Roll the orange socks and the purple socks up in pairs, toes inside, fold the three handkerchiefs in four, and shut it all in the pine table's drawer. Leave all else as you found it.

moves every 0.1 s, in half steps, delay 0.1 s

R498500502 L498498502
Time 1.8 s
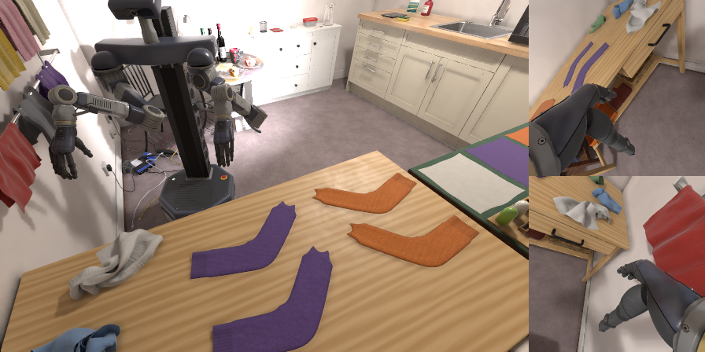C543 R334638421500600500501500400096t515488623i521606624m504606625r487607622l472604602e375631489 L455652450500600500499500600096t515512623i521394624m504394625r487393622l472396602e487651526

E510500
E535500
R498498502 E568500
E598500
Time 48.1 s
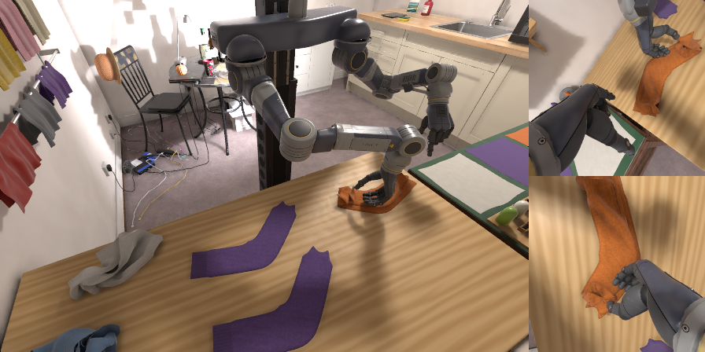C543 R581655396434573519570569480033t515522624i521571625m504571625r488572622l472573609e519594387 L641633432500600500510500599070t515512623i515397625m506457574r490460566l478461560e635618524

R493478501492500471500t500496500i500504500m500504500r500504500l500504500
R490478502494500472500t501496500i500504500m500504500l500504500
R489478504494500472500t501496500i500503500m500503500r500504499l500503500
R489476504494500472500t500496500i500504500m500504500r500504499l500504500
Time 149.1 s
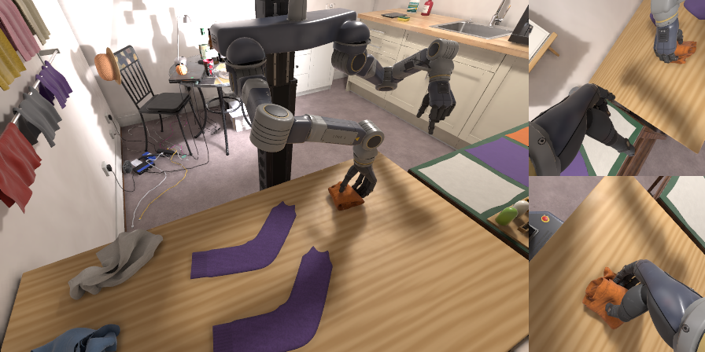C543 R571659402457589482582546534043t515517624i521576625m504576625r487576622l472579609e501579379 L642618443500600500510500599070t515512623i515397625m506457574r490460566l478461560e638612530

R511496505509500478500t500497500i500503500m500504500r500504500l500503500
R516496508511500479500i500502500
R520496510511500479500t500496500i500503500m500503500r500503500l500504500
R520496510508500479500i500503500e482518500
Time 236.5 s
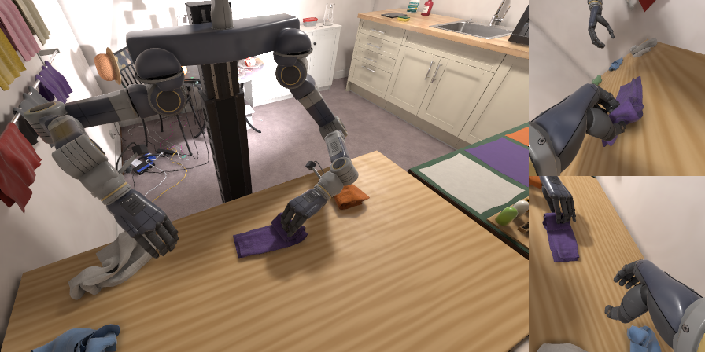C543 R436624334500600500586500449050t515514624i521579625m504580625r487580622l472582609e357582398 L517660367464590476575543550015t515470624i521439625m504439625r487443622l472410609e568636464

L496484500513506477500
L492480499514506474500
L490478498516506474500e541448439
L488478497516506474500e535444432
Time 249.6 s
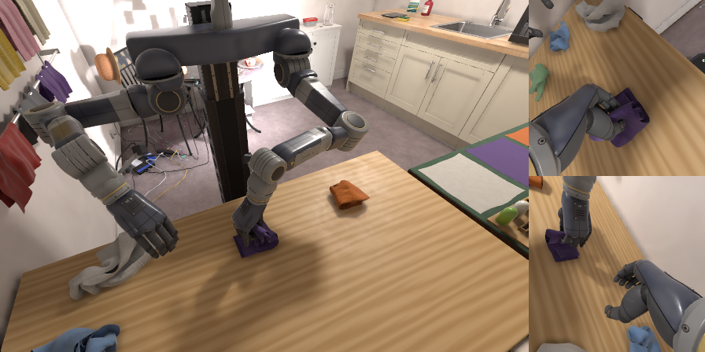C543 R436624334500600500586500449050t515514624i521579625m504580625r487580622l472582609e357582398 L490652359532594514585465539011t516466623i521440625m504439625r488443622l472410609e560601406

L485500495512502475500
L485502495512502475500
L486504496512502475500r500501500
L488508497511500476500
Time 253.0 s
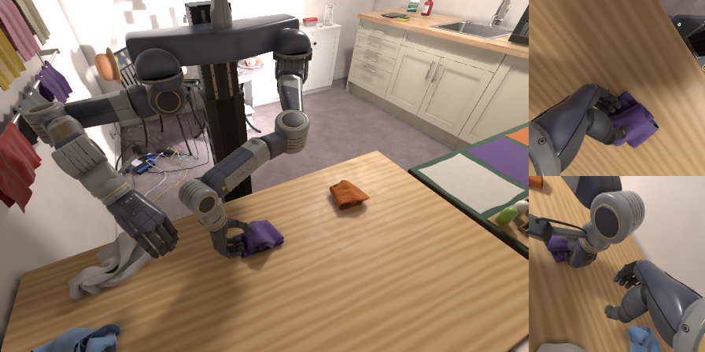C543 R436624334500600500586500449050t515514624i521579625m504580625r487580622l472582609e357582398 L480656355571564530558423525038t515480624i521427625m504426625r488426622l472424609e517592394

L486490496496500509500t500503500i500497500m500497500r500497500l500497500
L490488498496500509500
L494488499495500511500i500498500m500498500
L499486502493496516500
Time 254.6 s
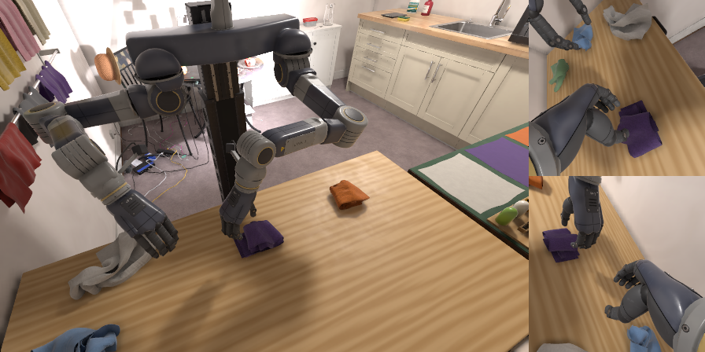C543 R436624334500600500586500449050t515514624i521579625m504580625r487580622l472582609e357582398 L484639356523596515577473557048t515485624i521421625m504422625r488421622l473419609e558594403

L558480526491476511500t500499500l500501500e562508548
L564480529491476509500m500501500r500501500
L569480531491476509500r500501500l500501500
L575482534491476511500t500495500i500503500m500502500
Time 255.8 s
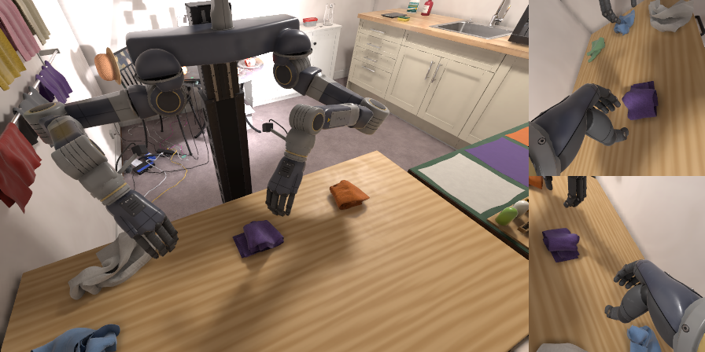C543 R436624334500600500586500449050t515514624i521579625m504580625r487580622l472582609e357582398 L509632367505600506555493583044t515483624i521423625m504424625r488422622l472420609e583601428

L550494521499486502500
L573492529497478501500t500498500i500502500m500501500r500502500l500502500
L578492531497476501500t500493499i500504499m500503499e529506572
L578494531498476499500t500498500i500501500m500501500r500502500l500502500e528504574
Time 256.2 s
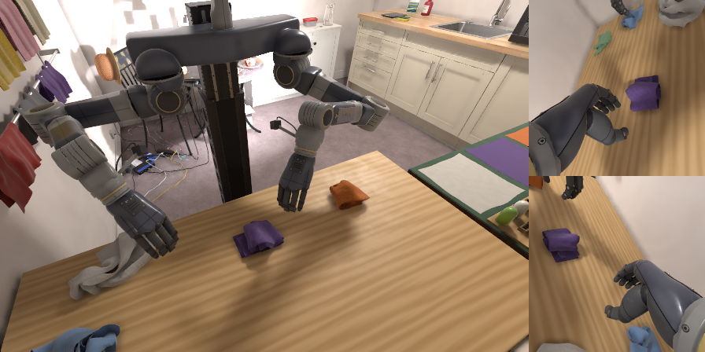C543 R436624334500600500586500449050t515514624i521579625m504580625r487580622l472582609e357582398 L518631370503600505547494588043t515482624i521424625m504424625r488423622l472421609e587603437

L576494530498478499500t500495500i500503500m500502500e521504571
L576492530497478501500t500500501i500500501m501500500r500502500l500502500e513508572
L576492530497476501500t500495500i500503500m500502500e511508573
L575492532498476499500t500501500i500501500m500502500r500502500l500502500e506506569
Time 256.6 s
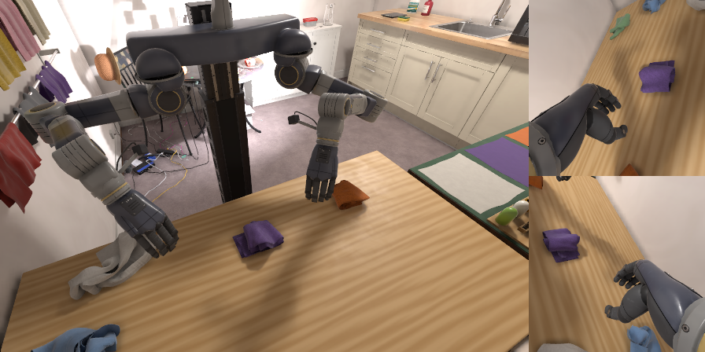C543 R436624334500600500586500449050t515514624i521579625m504580625r487580622l472582609e357582398 L535629376502600504531496595036t515477624i521427625m504426625r488425622l472423609e592604454

L576492530498478499500e502506567
L576494530497478501500t500502500m500502500r500502500l500502500e496506566
L576494530497476501500
L576492530498476499500t500498500i500502500m500501500r500502500l500502500
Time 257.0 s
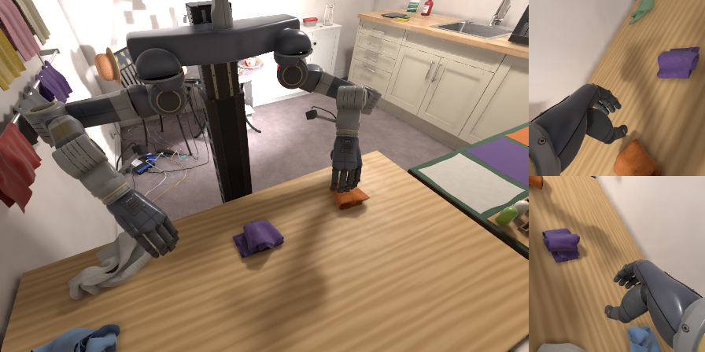C543 R436624334500600500586500449050t515514624i521579625m504580625r487580622l472582609e357582398 L552628382501600502514498599034t515478624i521428625m504428625r488427622l472425609e592606469

L576492530498476499500t500493499i500504499m500501500
L557494524498482499500t500498500i500502500
L527498512500492500500t500501500i500499500
hold
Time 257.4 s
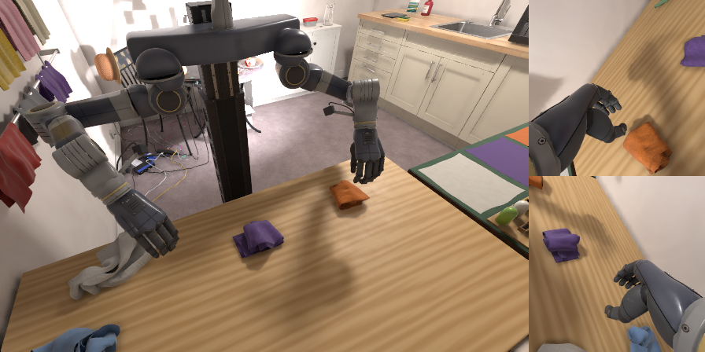C543 R437624334500600500586500449050t515514624i521579625m504580625r487580622l472582609e357582398 L567627388500600500497500600028t515474624i521431625m504429625r488429622l472427609e590608481

Li500499500
hold
hold
L499498502
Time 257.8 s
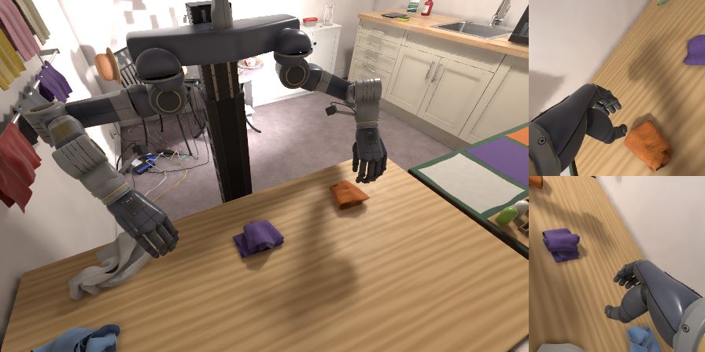C543 R436624334500600500586500449050t515514624i521579625m504580625r487580622l472582609e357582398 L568627388500600501496499600032t515477624i521429625m504429625r488429622l472427609e590608481

L497498501
hold
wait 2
B499503500
B496512500
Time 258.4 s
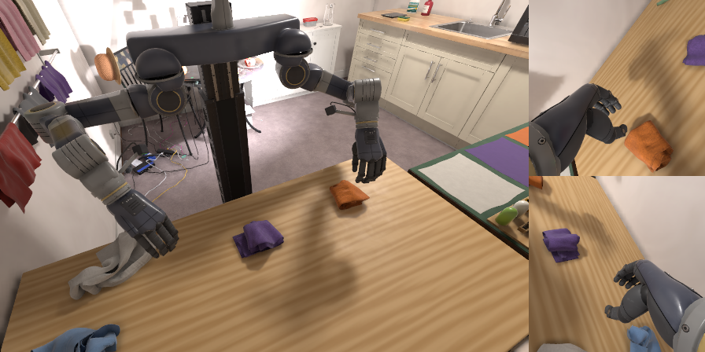C543 R436624334500600500586500449050t515514624i521579625m504580625r487580622l472582609e357582398 L568626388500600501496499600032t515477624i521429625m504429625r488429622l472427609e590608481

B491523501
B486534501
B482544501
B479552501
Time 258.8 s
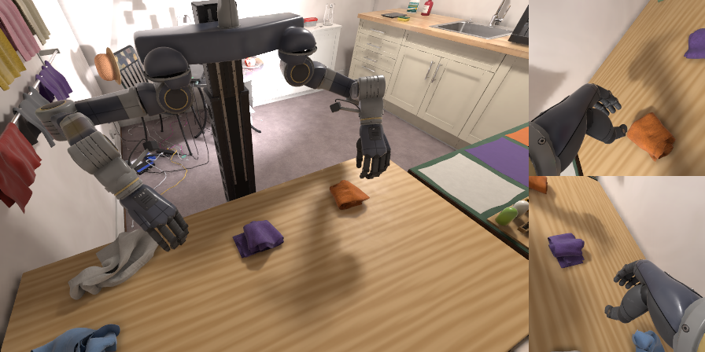C543 R443624340501600500586500449050t515514624i521579625m504580625r487580622l472582609e364582405 L574626394501600501496499600032t515477624i521429625m504429625r488429622l472427609e597608488

B477556502
B477557502
B477557502
B478554501
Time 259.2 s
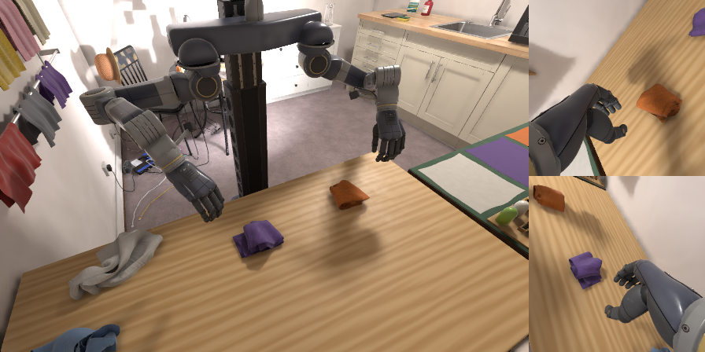C543 R462624359500600500586500450050t515514624i521579625m504580625r487580622l472582609e382582423 L593626414500600501495499600032t515477624i521429625m504429625r488429622l472427609e615608507

B480549501
B483541501
B487531501
B492520501
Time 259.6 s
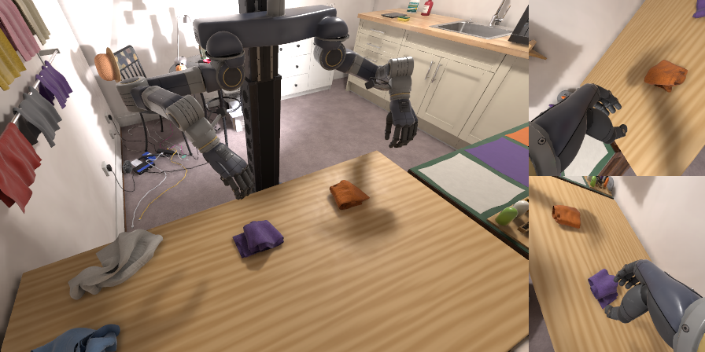C543 R480624377500600500587500450050t515514624i521579625m504580625r487580622l472582609e399582440 L610627432500600500495500600032t515477624i521429625m504429625r488429622l472427609e631608525

B497509500
B500505500
B501509500
B501519500
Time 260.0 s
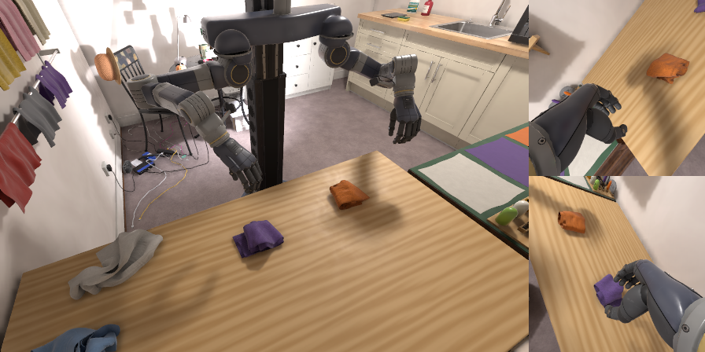C543 R484624380500600500587500450050t515514624i521579625m504580625r487580622l472582609e404582444 L614626436500600501495499600032t515477624i521429625m504429625r488429622l472427609e636608529

B500528500
B500536500
B501542500
B502548500
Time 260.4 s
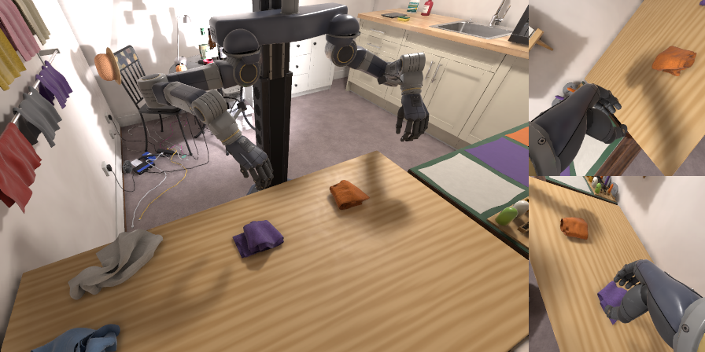C543 R494624385500600500587500450050t515514624i521579625m504580625r487580622l472582609e414582448 L625626440501600501495499600032t515477624i521429625m504429625r488429622l472427609e645608534

B502553500
B501558500
B501563500
B502566501
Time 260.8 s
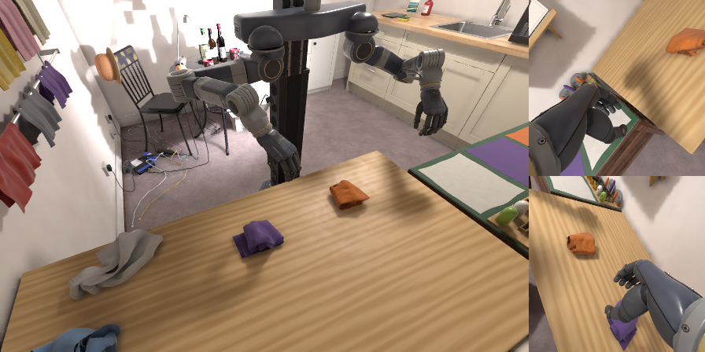C543 R515624393500600500587500450050t515514624i521579625m504580625r487580622l472582609e435582457 L646626449501600501495499600032t515477624i521429625m504429625r488429622l472427609e667608542

B502568501
B502570500
B502570500
B502569500
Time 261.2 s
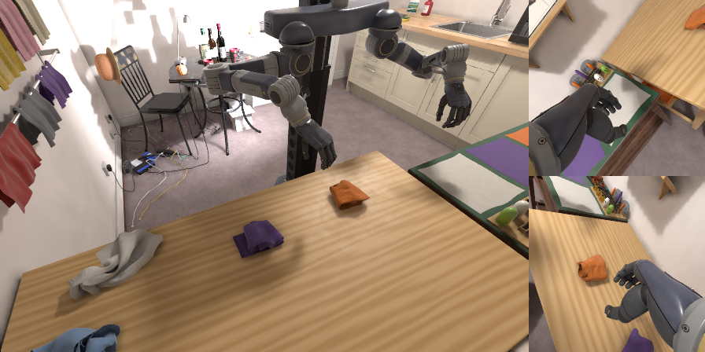C543 R543624405500600500587500450050t515514624i521579625m504580625r487580622l472582609e463582469 L674626461500600501495499600032t515477624i521429625m504429625r488429622l472427609e695608554

B502567500
B502565500
B502562500
B502558500
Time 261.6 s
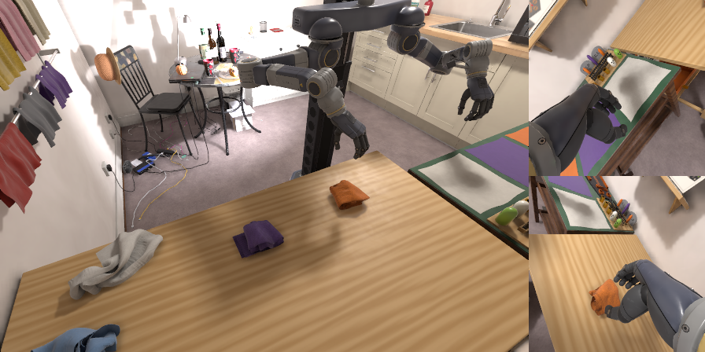C543 R571624417500600500587500450050t515514624i521579625m504580625r487580622l472582609e490582480 L701627473500600501495499600032t515477624i521429625m504429625r488429622l472427609e722608566

B501552500
B501546500
B501540500
B501533500
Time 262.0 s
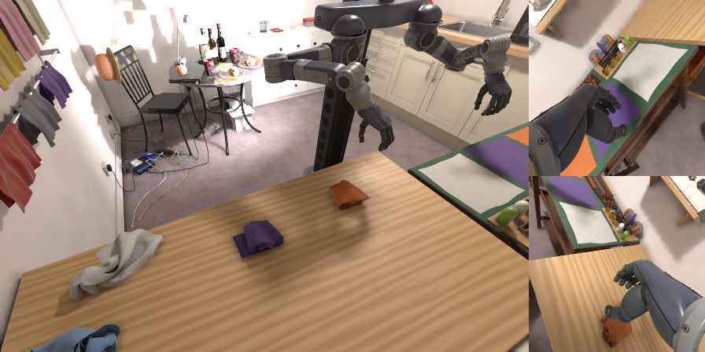C543 R593624426500600500587500450050t515514624i521579625m504580625r487580622l472582609e512582489 L723627482500600501495499600032t515477624i521429625m504429625r488429622l472427609e744608575

B501525500
B501517500
B500508500
hold
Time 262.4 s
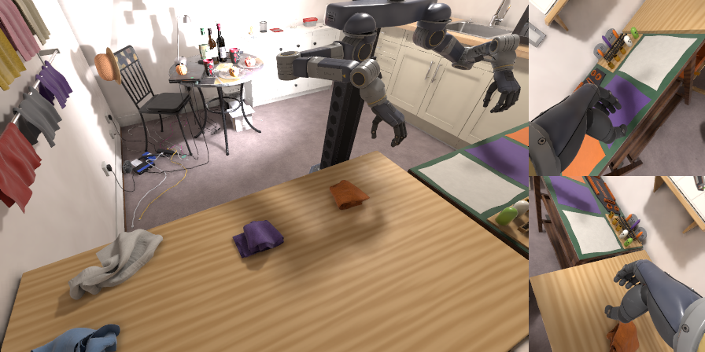C543 R604624431500600500587500450050t515514624i521579625m504580625r487580622l472582609e523582494 L734627486500600501495499600032t515477624i521429625m504429625r488429622l472427609e755608579

hold
hold
hold
hold
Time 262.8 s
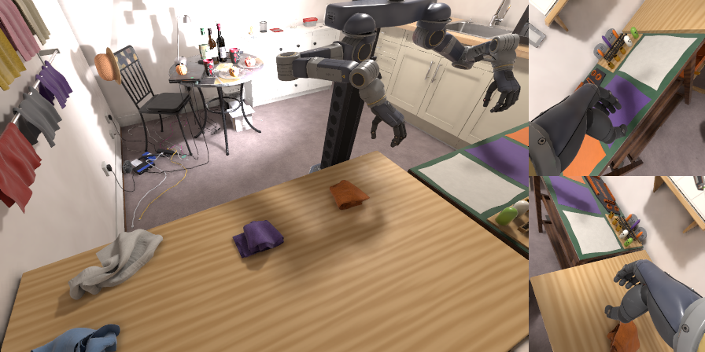C543 R603624431500600500587500450050t515514624i521579625m504580625r487580622l472582609e523582494 L734626486501600501495499600032t515477624i521429625m504429625r488429622l472427609e755608580

hold
hold
hold
hold
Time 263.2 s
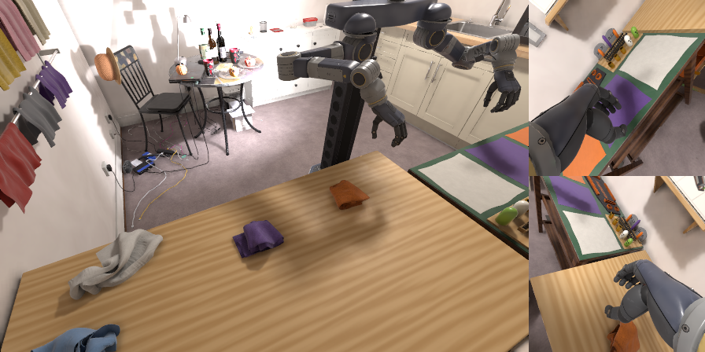C543 R603624431500600500587500450050t515514624i521579625m504580625r487580622l472582609e523582494 L734627486500600501495499600032t515477624i521429625m504429625r488429622l472427609e755608580

B500497499
B499492498
B498486496
B497480495
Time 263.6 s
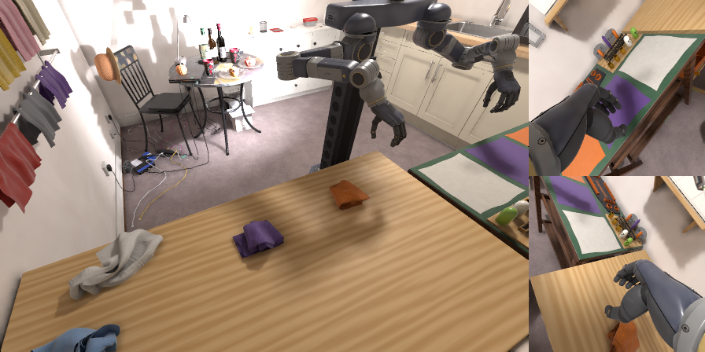C543 R602624430500600500587500450050t515514624i521579625m504580625r487580622l472582609e522582494 L733627486500600501495499600032t515477624i521429625m504429625r488429622l472427609e754608579

B497475493
B496470492
B495465490
B495460489
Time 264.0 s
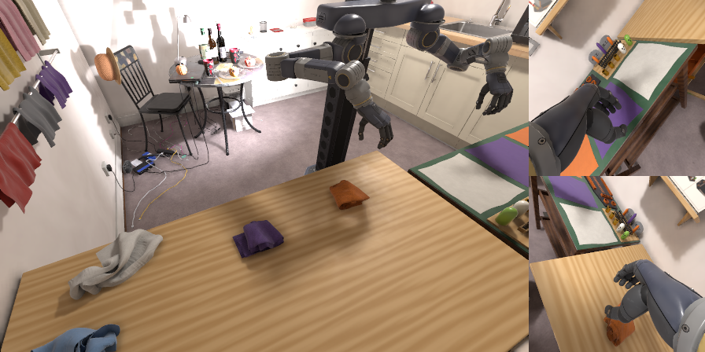C543 R589624428500600500586500448050t515514624i521579625m504580625r487580622l472582609e510582493 L721627481500600501497499600032t515477624i521429625m504429625r488429622l472427609e744608573

B495455488
B494451487
B492447485
B492444484
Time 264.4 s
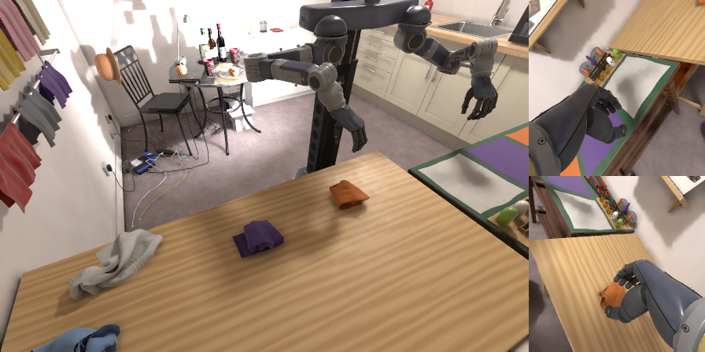C543 R566624424500600500584500445050t515514624i521579625m504580625r487580622l472582609e489582492 L699627472500600501501499600032t515477624i521429625m504429625r488429622l472427609e725608564

B492440483
B491437482
B491434482
B491433482
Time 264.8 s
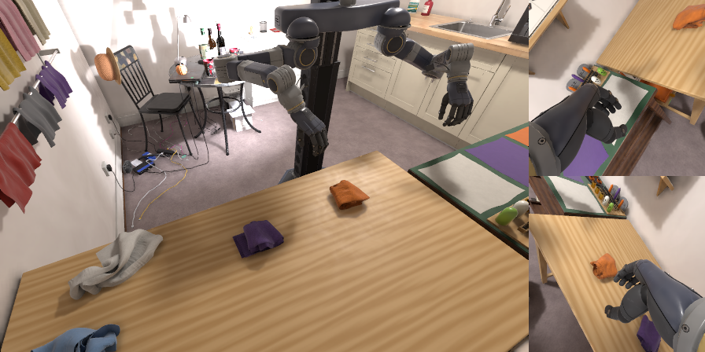C543 R533624420500600500581500441050t515514624i521579625m504580625r487580622l472582609e460582492 L669627461500600501506499600032t515477624i521429625m504429625r488429622l472427609e700608552

B491431481
B490430480
B490429480
B490428480
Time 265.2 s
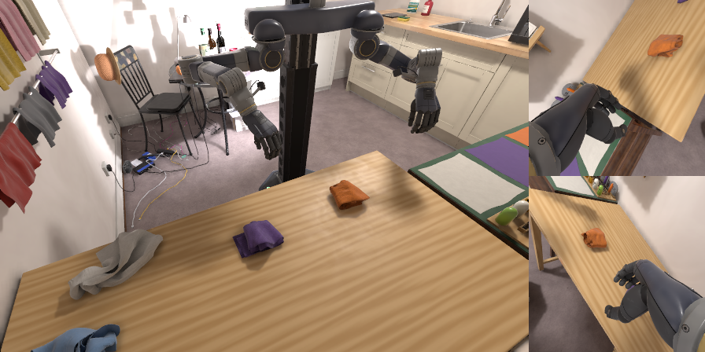C543 R495624418500600500577500436050t515514624i521579625m504580625r487580622l472582609e427582494 L634627451500600501512499599032t515477624i521429625m504429625r488429622l472427609e670608539

B490428480
B490429480
B490430481
B490432481
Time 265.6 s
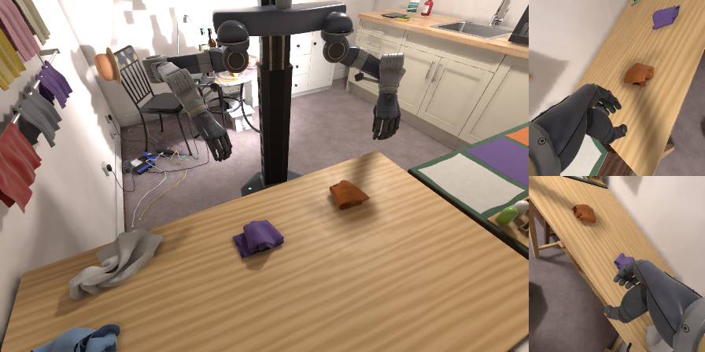C543 R456624418500600500573500432050t515514624i521579625m504580625r487580622l472582609e392582498 L596626442501600501518499598032t515477624i521429625m504429625r488429622l472427609e638608528

B491434482
B491436482
B492438483
B492441484
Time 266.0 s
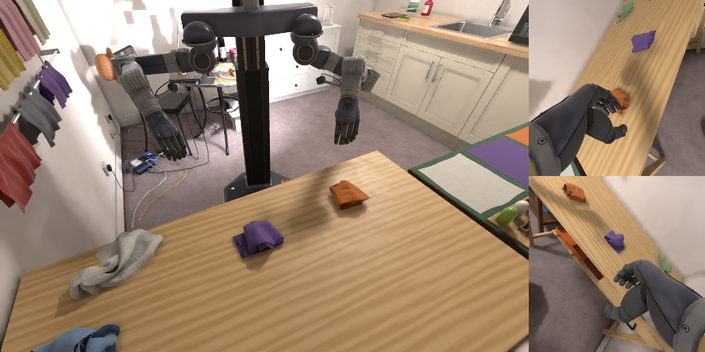C543 R419624420500600500569500428050t515514624i521579625m504580625r487580622l472582609e360582504 L560626436501600501523499597032t515477624i521429625m504429625r488429622l472427609e607608520

B493445485
B493449485
B493453487
B494458488
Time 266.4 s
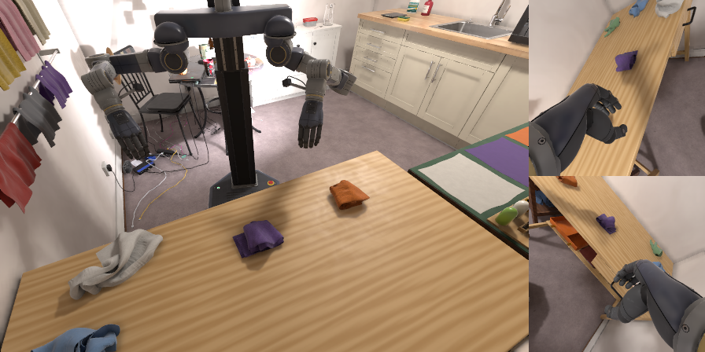C543 R388624423500600500565500424050t515514624i521579625m504580625r487580622l472582609e334582510 L530626433501600501528499596032t515477624i521429625m504429625r488429622l472427609e581608514

B495462490
B496467491
B497472492
B497478493
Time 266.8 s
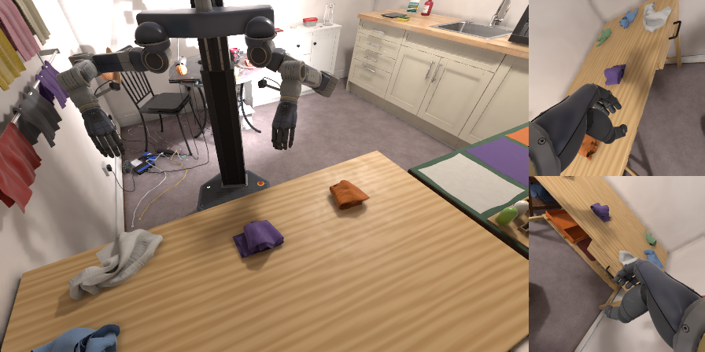C543 R368624427500600500563500422050t515514624i521579625m504580625r487580622l472582609e316582515 L510626431501600500531499595032t515477624i521429625m504429625r488429622l472427609e563608511

B498483495
B498489497
B499495499
hold
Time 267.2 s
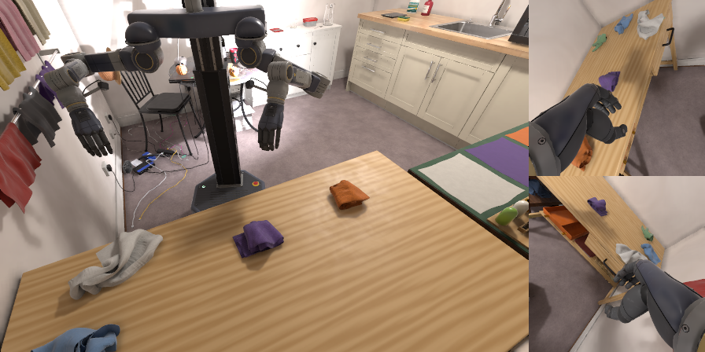C543 R358624428500600500562500421050t515514624i521579625m504580625r487580622l472582609e308582517 L500626431501600500533499594032t515477624i521429625m504429625r488429622l472427609e555608510

hold
hold
hold
hold
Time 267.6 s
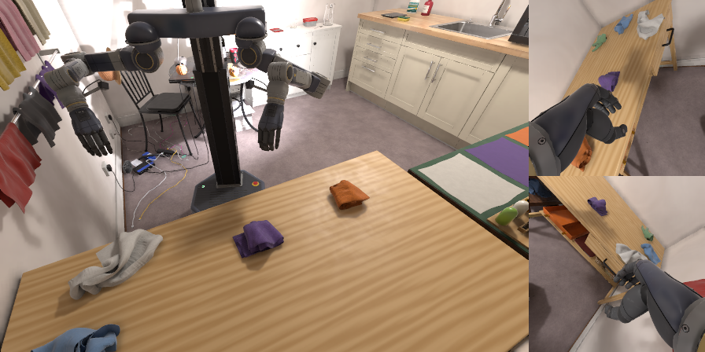C543 R358624428500600500562500421050t515514624i521579625m504580625r487580622l472582609e308582517 L500627431501600500533499595032t515477624i521429625m504429625r488429622l472427609e555608510

hold
hold
R502502500498500500500t500501500i500499500r500499500l500499500
R511514487492502496500t501504500i500498500m500499500
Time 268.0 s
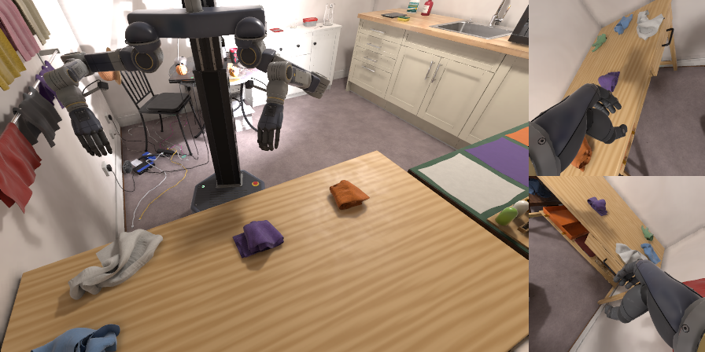C543 R358624428500600500562500421050t515514624i521579625m504580625r487580622l472582609e308582517 L500626431501600500533499594032t515477624i521429625m504429625r488429622l472427609e555608510

R519528475486506491500t501509500i500496500m500498500r500498500l500498500
R524536469483506487500t500502500i500499500m500499500
R524536469483506487500t500505500i500497500m500498500r500498500l500498500
R522536469483506489500t500497500i500499500
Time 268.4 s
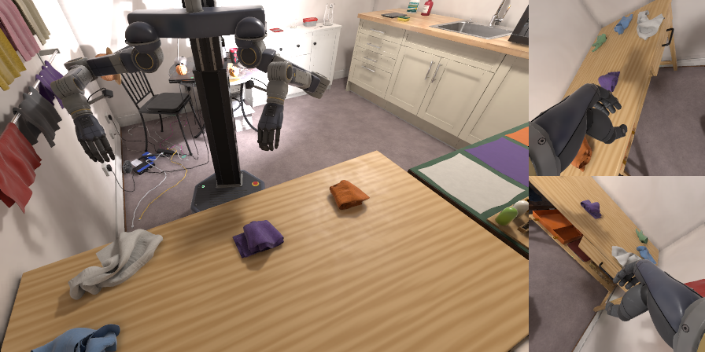C543 R362629423506599491559489420042t515520624i521577625m504578625r487578622l472580609e308590517 L500626431501600500533499594032t515477624i521429625m504429625r488429622l472427609e555608510

R524536469481506489500t500499500m500497500r500498500l500498500e512546499
R524538469481506489500m500498500
R522538469483506489500t500501500i500499500m500498500r500498500l500498500
R522540469483506489500t500504500i500498500m500499500
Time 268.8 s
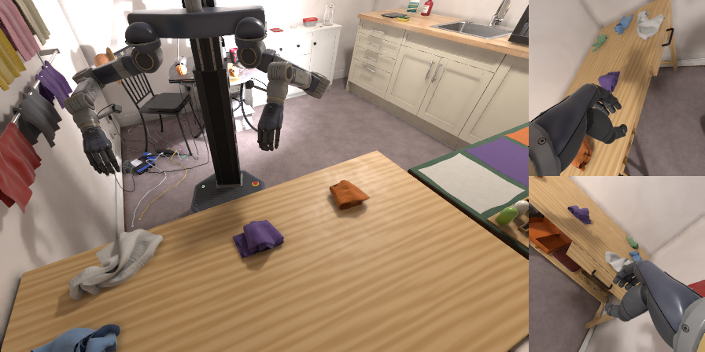C543 R367638415514596477554473420042t515518624i521575625m504576625r487576622l472578609e311600517 L500626431501600500533499594032t515477624i521429625m504429625r488429622l472427609e555608510

R522540471483508489500t500502500m500498500r500498500l500498500
R522540471483508489500t500503500i500498500m500499500
R522540471483506489500t500501500m500498500r500498500l501498500
R522540471483506489500t500503500i500498500m500499500
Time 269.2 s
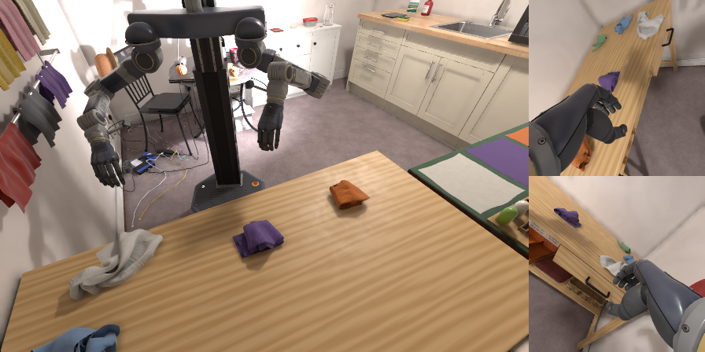C543 R372647408520591464546459421037t515521624i521573625m504574625r488574622l472576609e317613517 L500626431501600500533499594032t515477624i521429625m504429625r488429622l472427609e555608510

R520542471483506489500t499500500m500498500r500498500
R520542469484504491500t500503500i500498500m500499500l500499500
R522542469488504493500t500499500i500499500m500499500l500499500
R522542469490504493500t500504500i500498500
